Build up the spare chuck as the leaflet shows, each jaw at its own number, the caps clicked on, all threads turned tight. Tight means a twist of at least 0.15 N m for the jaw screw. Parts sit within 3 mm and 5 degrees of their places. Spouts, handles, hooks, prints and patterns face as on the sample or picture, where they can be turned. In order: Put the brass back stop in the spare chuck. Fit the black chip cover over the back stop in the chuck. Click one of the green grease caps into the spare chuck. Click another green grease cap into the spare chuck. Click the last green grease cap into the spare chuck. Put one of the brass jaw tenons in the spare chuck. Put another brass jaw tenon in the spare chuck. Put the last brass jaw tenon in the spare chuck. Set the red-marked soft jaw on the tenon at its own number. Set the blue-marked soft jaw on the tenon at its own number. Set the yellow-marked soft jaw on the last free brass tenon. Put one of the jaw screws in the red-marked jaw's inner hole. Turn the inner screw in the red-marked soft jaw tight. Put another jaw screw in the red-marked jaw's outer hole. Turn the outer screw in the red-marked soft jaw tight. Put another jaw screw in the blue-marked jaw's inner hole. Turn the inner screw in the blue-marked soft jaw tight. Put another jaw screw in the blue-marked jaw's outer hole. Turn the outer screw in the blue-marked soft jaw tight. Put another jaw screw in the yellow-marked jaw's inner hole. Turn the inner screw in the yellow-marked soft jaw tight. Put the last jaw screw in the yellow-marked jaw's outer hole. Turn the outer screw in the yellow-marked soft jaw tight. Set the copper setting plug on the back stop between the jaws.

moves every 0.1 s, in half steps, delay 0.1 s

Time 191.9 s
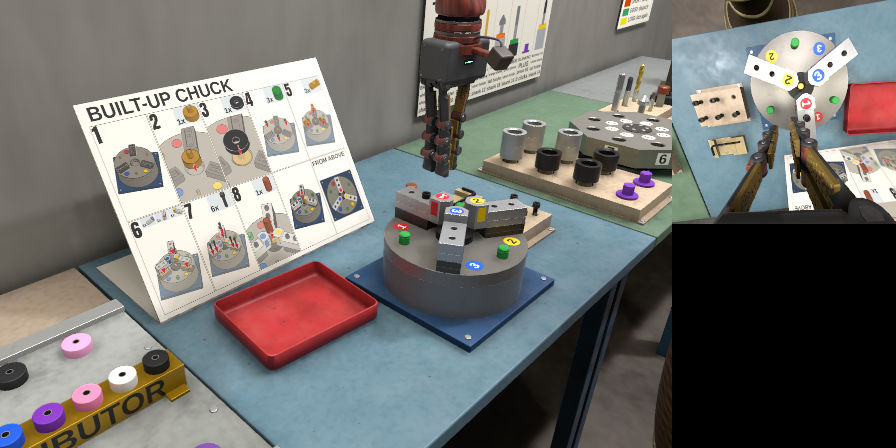C528 R544583458499600500421499439019e605444409

R588540568502490499500
R583554562502490499500
R569564551502490499500
R550568538502492499500
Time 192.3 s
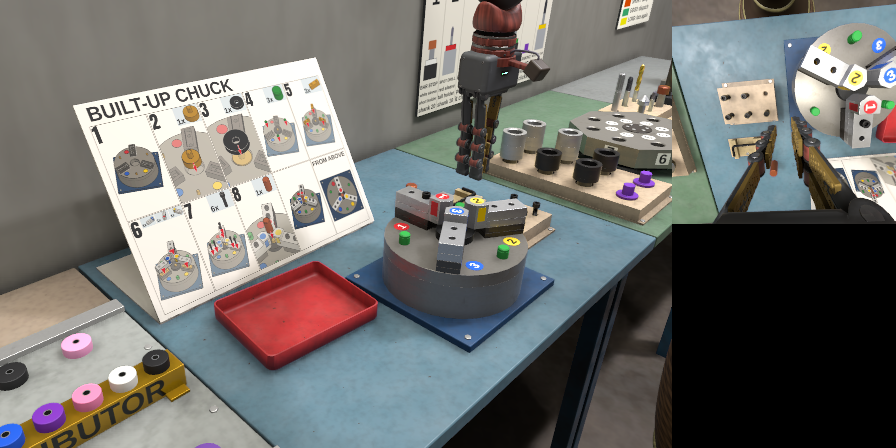C528 R560592472499600500425499434024e610446417

R531562523502494499500
R517548512
R508530503502498499500
R503514501
